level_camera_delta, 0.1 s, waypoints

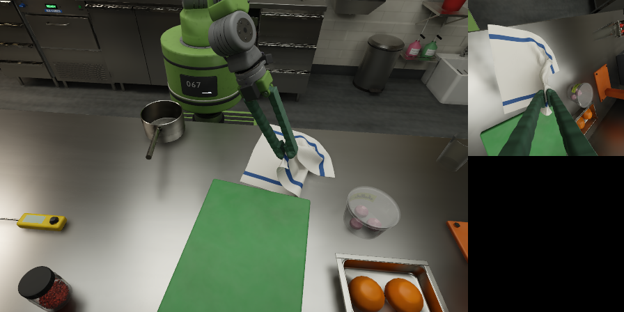R 149 492 511, 47 87 -18, 81 -50 -30, 2. Camera 611, 1 71 70, 100 -2 0

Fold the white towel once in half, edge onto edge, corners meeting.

R468536512497500494498
